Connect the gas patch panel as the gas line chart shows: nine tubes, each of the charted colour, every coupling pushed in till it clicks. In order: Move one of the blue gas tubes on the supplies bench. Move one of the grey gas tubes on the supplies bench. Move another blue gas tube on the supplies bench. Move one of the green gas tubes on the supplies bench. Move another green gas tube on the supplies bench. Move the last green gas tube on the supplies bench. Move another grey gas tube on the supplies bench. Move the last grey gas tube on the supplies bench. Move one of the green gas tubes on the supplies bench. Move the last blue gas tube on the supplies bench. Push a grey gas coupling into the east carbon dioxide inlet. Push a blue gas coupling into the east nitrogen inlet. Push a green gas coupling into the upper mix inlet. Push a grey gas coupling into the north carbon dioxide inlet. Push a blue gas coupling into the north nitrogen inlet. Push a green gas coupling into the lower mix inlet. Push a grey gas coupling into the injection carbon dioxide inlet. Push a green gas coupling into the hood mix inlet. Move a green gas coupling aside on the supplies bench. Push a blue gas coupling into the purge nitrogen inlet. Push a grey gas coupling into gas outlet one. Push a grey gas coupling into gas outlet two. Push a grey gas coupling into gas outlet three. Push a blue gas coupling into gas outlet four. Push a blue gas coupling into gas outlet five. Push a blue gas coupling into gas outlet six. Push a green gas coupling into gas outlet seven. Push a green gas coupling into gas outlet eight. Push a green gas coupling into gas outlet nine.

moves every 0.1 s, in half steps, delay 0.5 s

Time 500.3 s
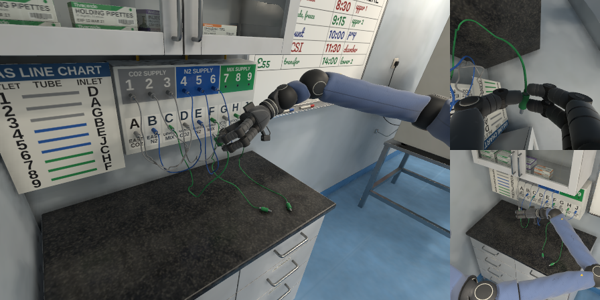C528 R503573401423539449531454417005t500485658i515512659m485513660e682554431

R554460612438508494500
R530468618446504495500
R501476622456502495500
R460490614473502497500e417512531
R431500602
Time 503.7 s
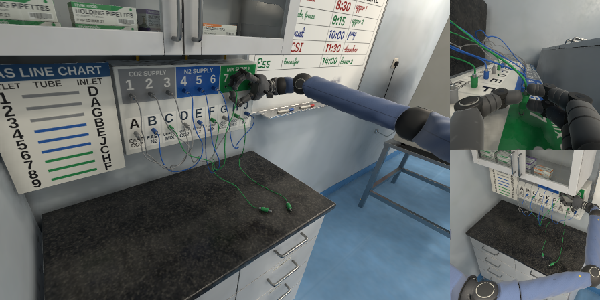C528 R507554476414499448508401489006t500484658i515512660m485513660e667562433

R496498503t500514492i500489494m500487494
Rt500516490i500487493m500485492
R498496500t500518489i500486492m500484491
Rt500519488i500485492m500483491
hold
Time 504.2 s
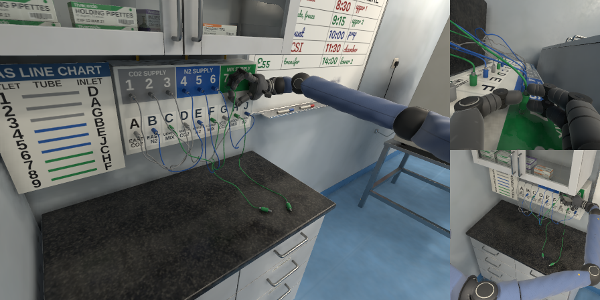C528 R505554477414499448508401489006t500484658i515512660m485513660e665561434

hold
hold
R496496501
R495496505t500517489i500486492m500484491
R493496507t500514491i500489494m500487493
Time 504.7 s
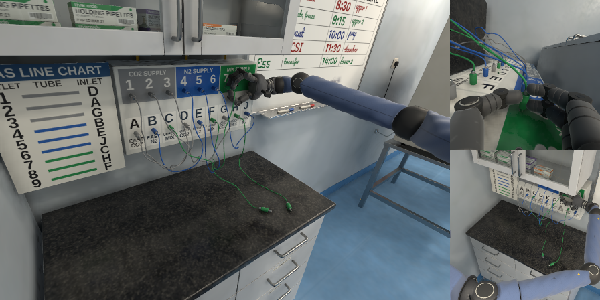C528 R505555478414499448508401489005t500485658i515512660m485513660e664561434

R491498508t500516490i500487493m500485492
R490498510t500518489i500486492m500484491
R488498513t500519488i500485491m500483491
hold
Ri500485492
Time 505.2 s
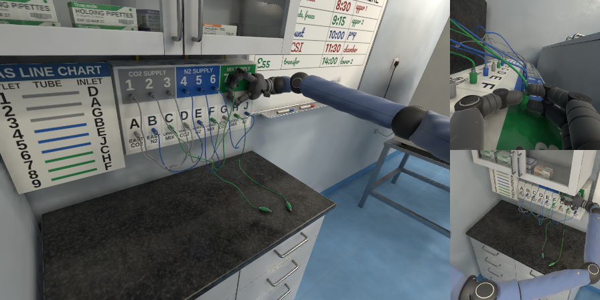C528 R505554479414499448508401489006t500485658i515512660m485513660e663561434

hold
hold
R495496503t500516490i500487493m500485492
R496496501t500507495i500496497m500494496
R498498500t500496500i500506500m500505499
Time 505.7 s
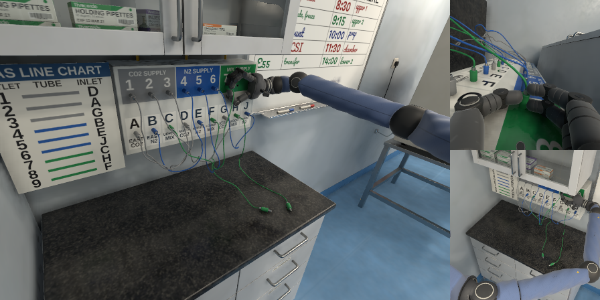C528 R504554480414499449508401489005t500485658i515512659m485513660e661561434

R498496498t500492501i500509501m500508500
R500496498t500492501i500509501m500508500
R503494495i500507500m500507500
R514494499t500498500i500502500m500506500
R527496501
R546498495m500500501
R561500481t500501500i500499500m500498500
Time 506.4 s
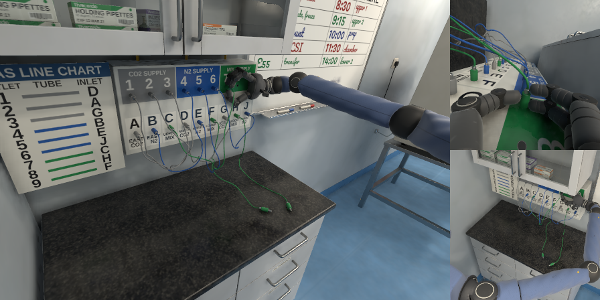C528 R504555480414499449507401489019t500478659i515520660m485519660e662561434

R576502462m500497500
R581512438504498501500e597516476
R573530418523498501500
R558552404545496501500
R538566408562492502500
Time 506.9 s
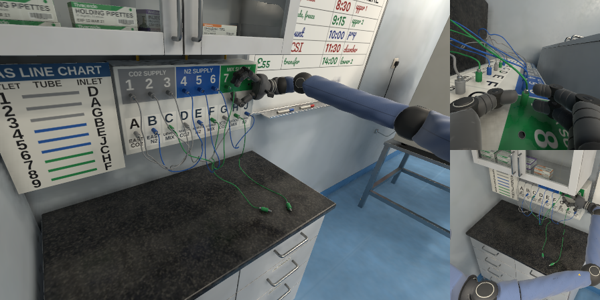C528 R513555480414499449508401489024t500476659i515522660m485524660e671561433

R526576419572486502500
R518580429578482500500
R518580437579476498500
R523578442581472498500
R526578446581466496500
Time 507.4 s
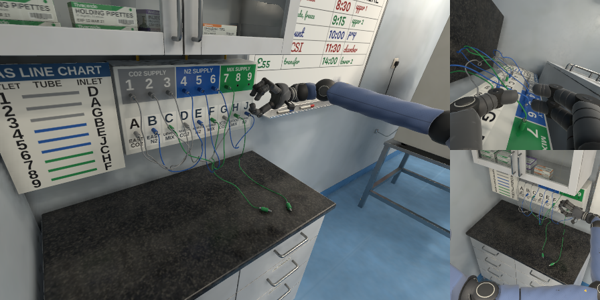C528 R530566460415511449510408463022t500477659i515522660m485522660e696558427

R530578449578460494500e486446503
R533576454578452490500
R539576459579446488500
R548574466576440484500
R555568470572436481500
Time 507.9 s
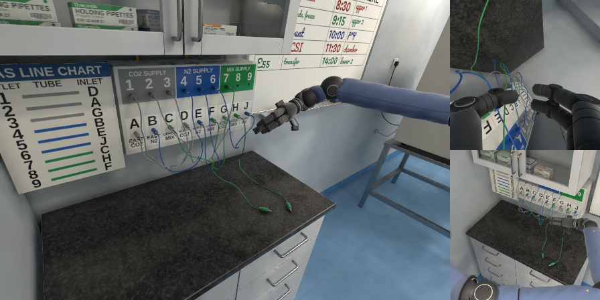C528 R537588445425545452526453416022t500477659i515522660m485521660e701546425

R560562475565432478500
R565560478560428475500e453446508
R570556484555424470500e447446509
R573552487550424467500e440448508
R570550492540430467500
